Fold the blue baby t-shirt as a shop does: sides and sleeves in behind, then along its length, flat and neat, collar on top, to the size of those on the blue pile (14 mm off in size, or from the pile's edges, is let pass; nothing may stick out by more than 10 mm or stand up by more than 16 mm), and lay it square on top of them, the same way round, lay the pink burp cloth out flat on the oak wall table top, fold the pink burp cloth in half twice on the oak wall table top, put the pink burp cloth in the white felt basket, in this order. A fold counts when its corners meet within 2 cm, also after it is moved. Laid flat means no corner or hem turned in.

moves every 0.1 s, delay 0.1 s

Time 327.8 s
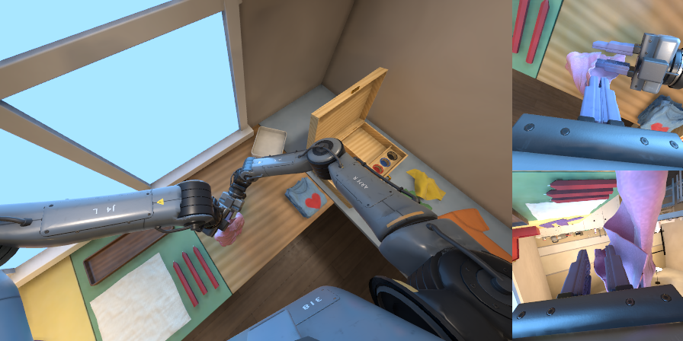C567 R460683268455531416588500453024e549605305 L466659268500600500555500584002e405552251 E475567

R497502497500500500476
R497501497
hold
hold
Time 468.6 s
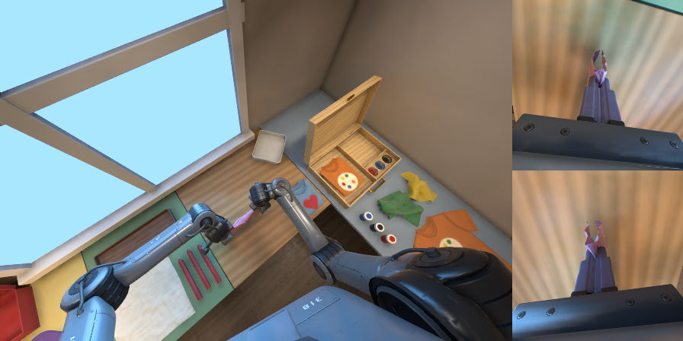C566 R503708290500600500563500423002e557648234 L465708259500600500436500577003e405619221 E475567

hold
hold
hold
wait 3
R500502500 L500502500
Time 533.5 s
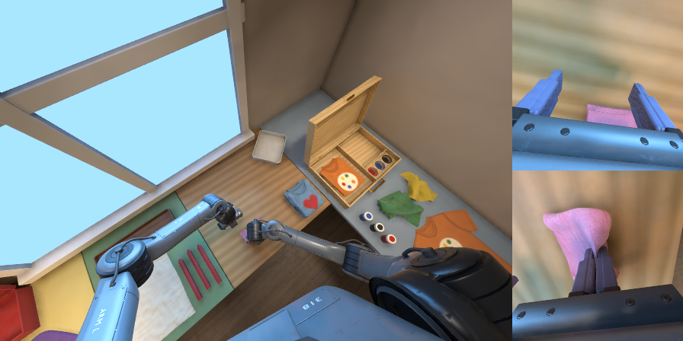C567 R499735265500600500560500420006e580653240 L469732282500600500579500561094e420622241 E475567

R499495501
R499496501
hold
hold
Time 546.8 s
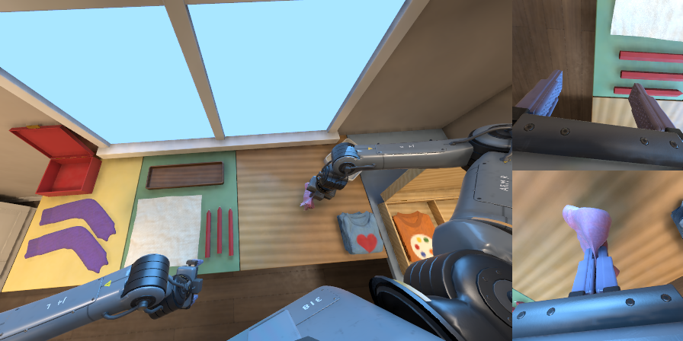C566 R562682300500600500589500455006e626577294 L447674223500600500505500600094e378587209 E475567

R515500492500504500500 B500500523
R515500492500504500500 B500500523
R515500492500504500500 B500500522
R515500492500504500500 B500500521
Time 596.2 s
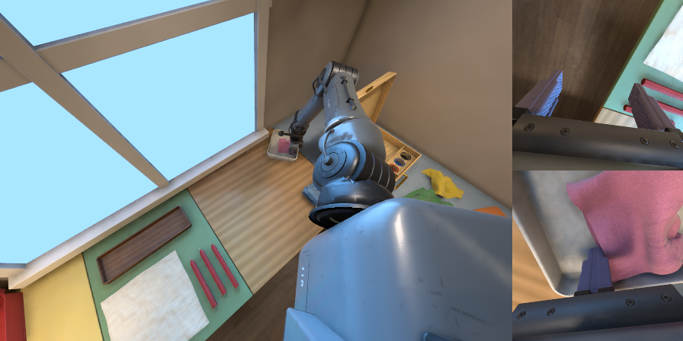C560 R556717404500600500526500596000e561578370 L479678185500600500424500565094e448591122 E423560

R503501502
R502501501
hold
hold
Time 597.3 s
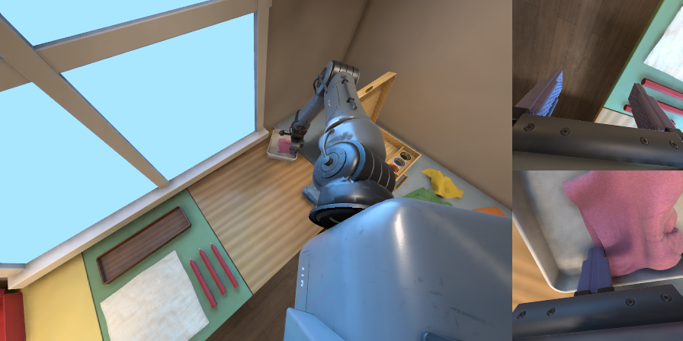C560 R557716405500600500526500596000e561578370 L479678185500600500424500565094e448591122 E423560

R500492500
R501489501
R501487503
R500487504
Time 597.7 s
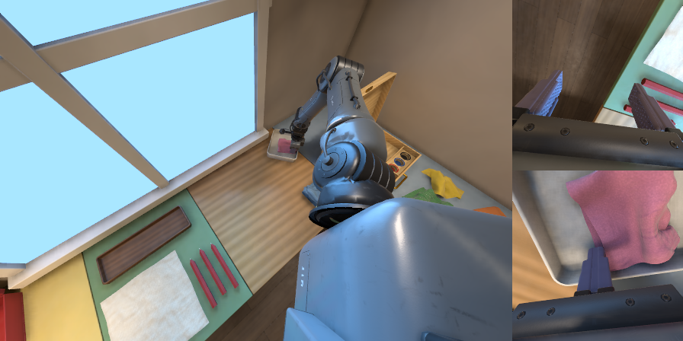C560 R557711405500600500526500596000e563573370 L479678185500600500424500565094e448591122 E423560

R501488505
R502493507
R502496508
R502498510
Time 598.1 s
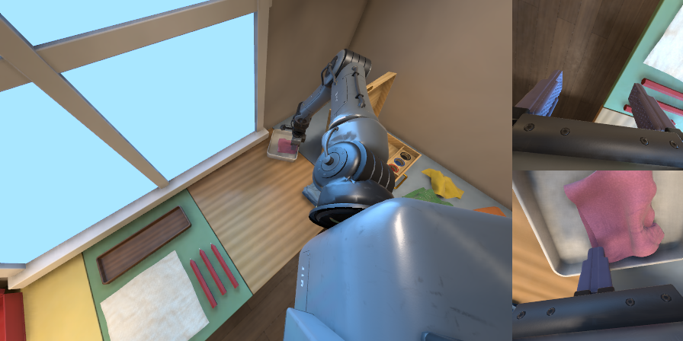C560 R557707407500600500526500596000e565571370 L479678185500600500424500565094e448591121 E423560

R503499512
R503499512
R502499510
hold
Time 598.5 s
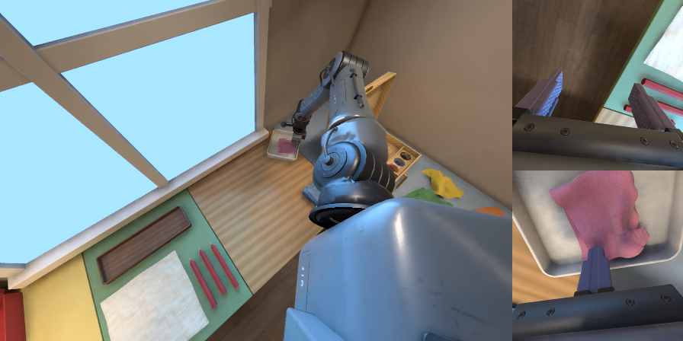C560 R559707412500600500526500596000e564572370 L479678185500600500424500565094e448591121 E423560

hold
R500501500
hold
hold
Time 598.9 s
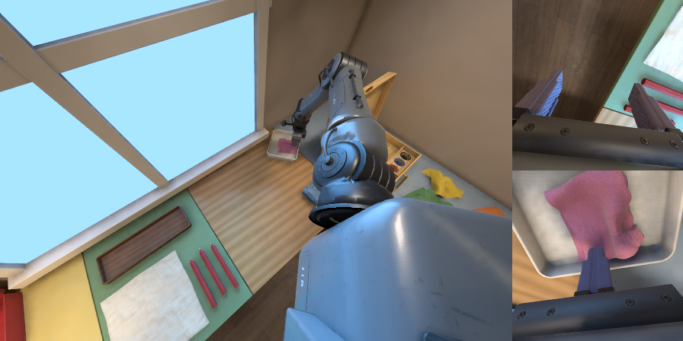C560 R559707413500600500526500596000e563573370 L479678185500600500424500565094e448591122 E423560

R500501499
R500503498
R499506496
R499507496
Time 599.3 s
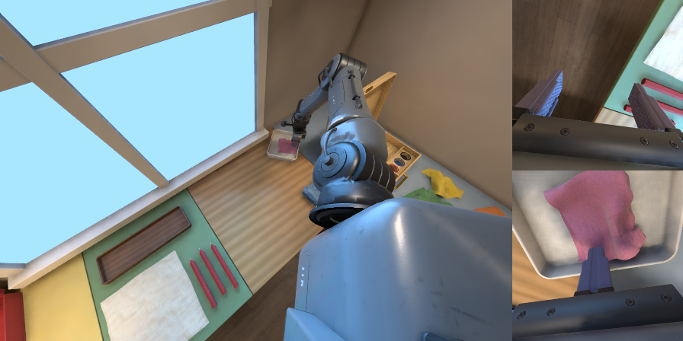C560 R559708413500600500526500596000e563573370 L479678185500600500424500565094e448591122 E423560

R499508496
R499508497
R499509497
R500509498
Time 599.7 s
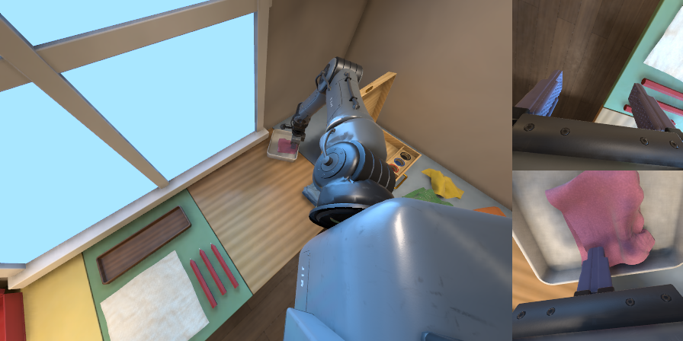C560 R558712411500600500526500596000e562576370 L479678185500600500424500565094e448591122 E423560

R500508499
R500508499
R500507500
R500505500
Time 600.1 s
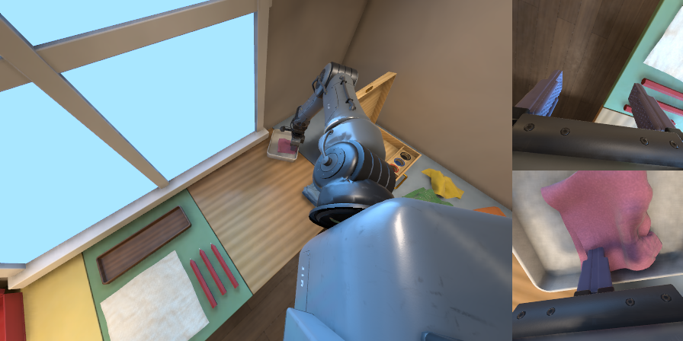C560 R558715411500600500526500596000e560580370 L479678185500600500424500565094e448591122 E423560

hold
hold
hold
hold
R499501500
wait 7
R499502499
hold
R499501498
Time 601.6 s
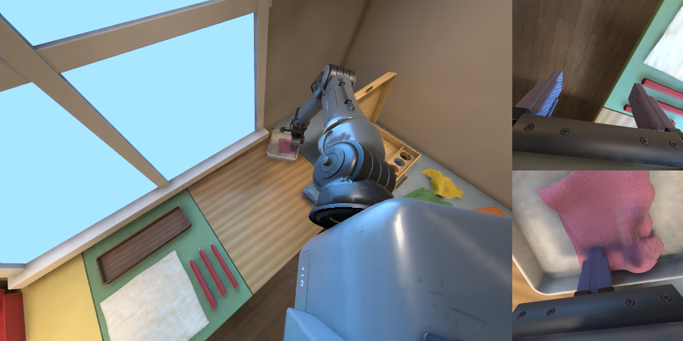C560 R558716411500600500526500596000e560580370 L479678185500600500424500565094e448591121 E423560

R498501497
R498501497
R498501497
R498502497
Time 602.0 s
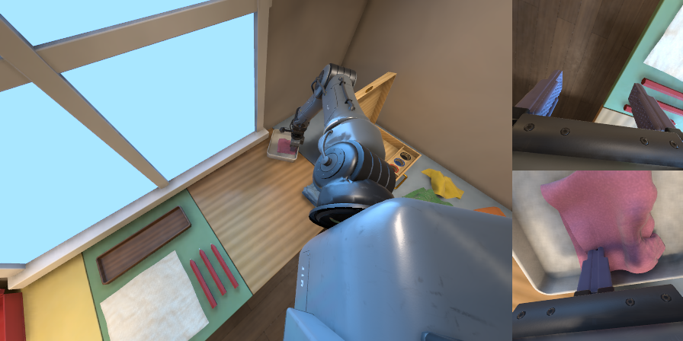C560 R558716410500600500526500596000e560580370 L479678185500600500424500565094e448591121 E423560

R498502497
R498501496
R498501496
R498502496
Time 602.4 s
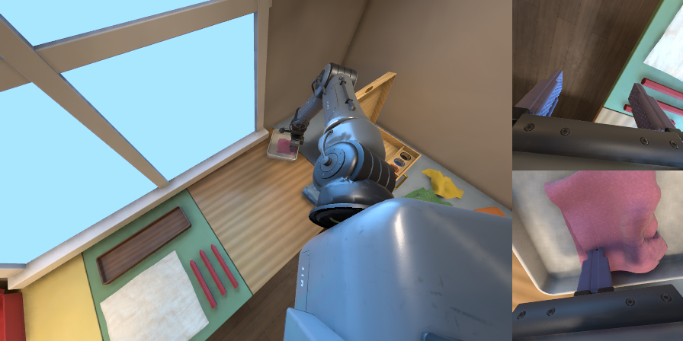C560 R557716409500600500526500596000e560579370 L479678185500600500424500565094e448591121 E423560

hold
R499502497
R498502497
hold
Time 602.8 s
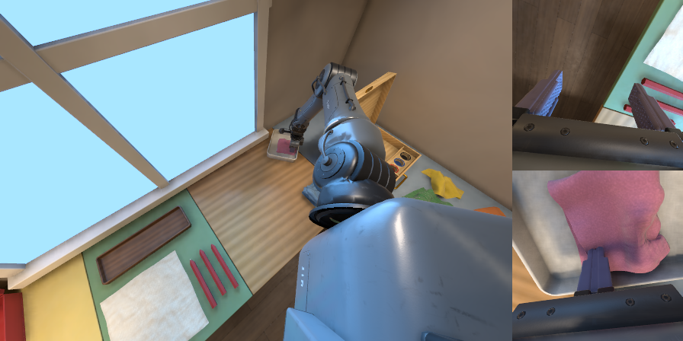C560 R557716408500600501526499596000e560579370 L479678185500600500424500565094e448591121 E423560

R499502497
hold
hold
hold
R500499499
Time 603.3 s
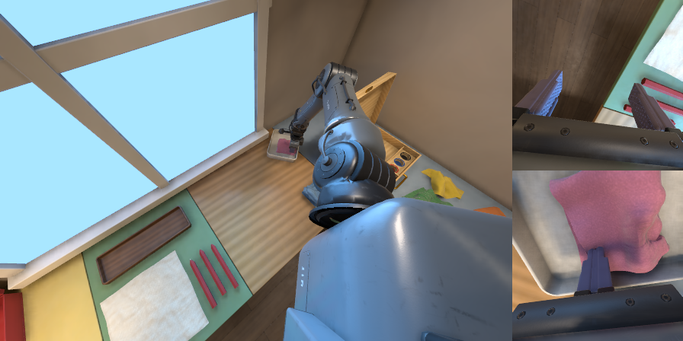C560 R557716408500600501526499596000e560579370 L479678185500600500424500565094e448591121 E423560

R500497499
R500495500
R500492501
R500490501
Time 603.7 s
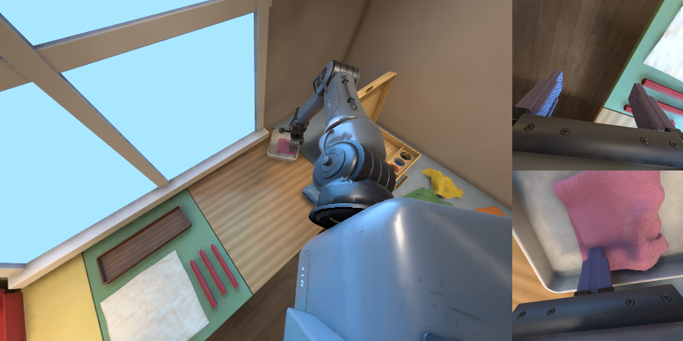C560 R557714408500600500526500596000e561577370 L479678185500600500424500565094e448591122 E423560

R500489501500500500512
R500489500
R500489499500500500524
R499490497
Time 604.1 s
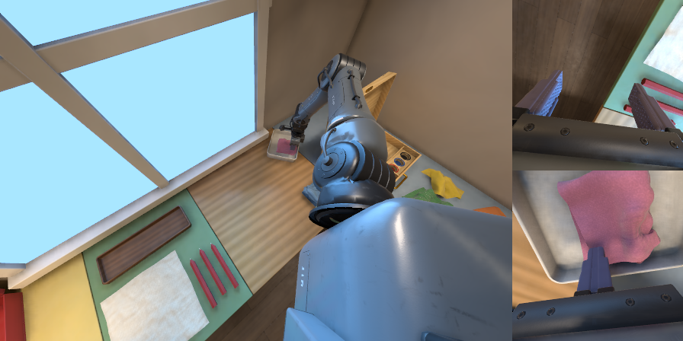C560 R556709408500600500526500596003e563574370 L479678185500600500424500565094e448591121 E423560

R499490496500500500529
R498490496
R498490496500500500520
R498492495
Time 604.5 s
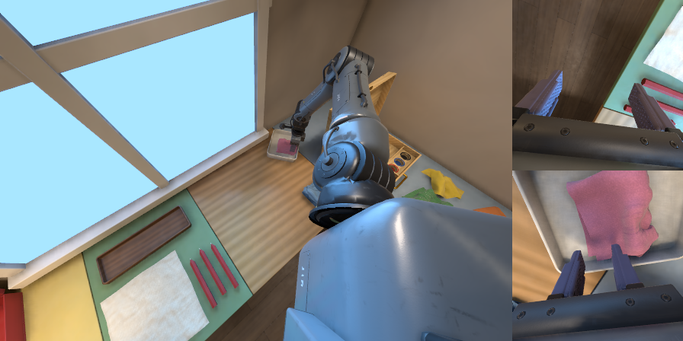C560 R556705406500600500526500597046e565569369 L479678185500600500424500565094e448591122 E423560

R498493496500500500517
R499494497
R499495498
hold
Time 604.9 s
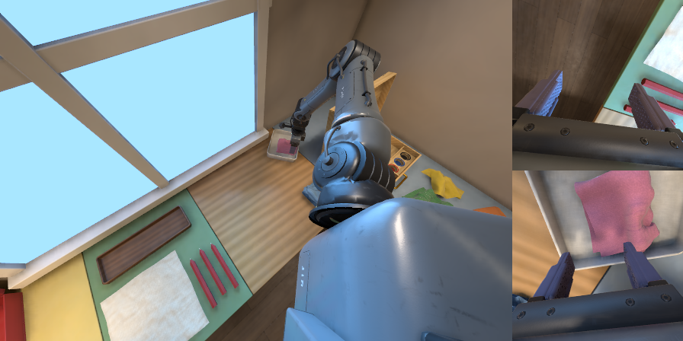C560 R555702405500600501526499597070e567566369 L479678185500600500424500565094e448591122 E423560

hold
R500500499
hold
hold
hold
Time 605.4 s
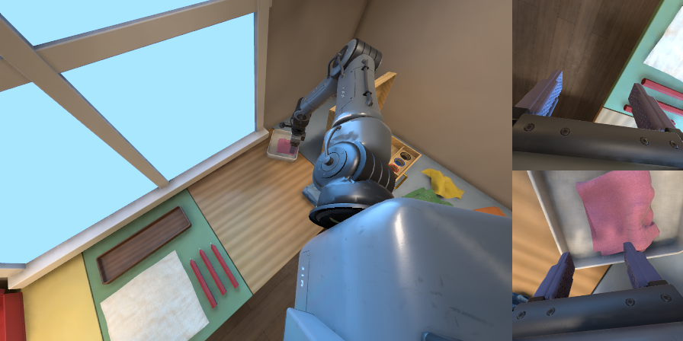C560 R555701405500600500526499597070e567565369 L479678185500600500424500565094e448591122 E423560

R498500495500500500503
R496499489500500500508
R495498485
R494497483500500500515
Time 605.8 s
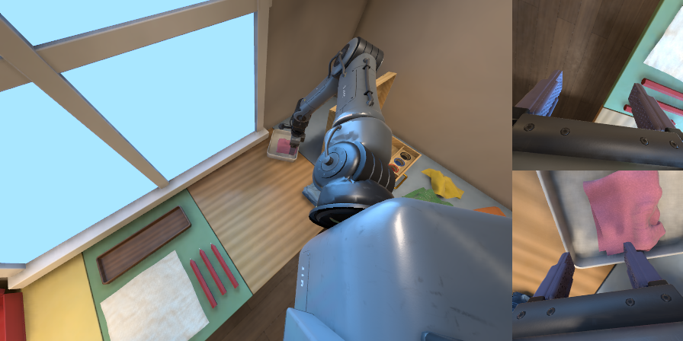C560 R554701400500600500526500597070e568563368 L479678185500600500424500565094e448591122 E423560

R493498480
R493499477499499500522
R493499476
R492499475500500500510
